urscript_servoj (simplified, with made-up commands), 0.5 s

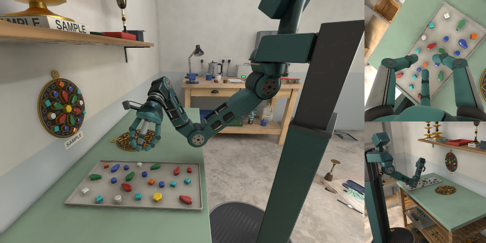R joints -48 44 110 65 -106 132, 296 458 170, -3 50 -87, 71 -60 -37, 36, tips 0 -27 153, 23 13 152, -23 13 152. Torso joints 511. Base. Camera -153 714 478, 63 -66 -40, -72 -69 0
servoj([-0.8330, 0.7635, 1.9282, 1.1378, -1.8519, 2.3104])
rq_move(193)
set_thumb([0.000, -0.027, 0.153])
set_index([0.023, 0.013, 0.152])
set_middle([-0.023, 0.013, 0.152])
set_torso([0.511])
set_base([0.000, 0.000, 0.0000])

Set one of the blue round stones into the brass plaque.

servoj([-0.8769, 0.6838, 2.0324, 0.9948, -1.8113, 2.4571])
rq_move(192)
set_index([0.023, 0.013, 0.153])
set_middle([-0.022, 0.013, 0.153])
set_base([0.000, 0.000, 0.0001])
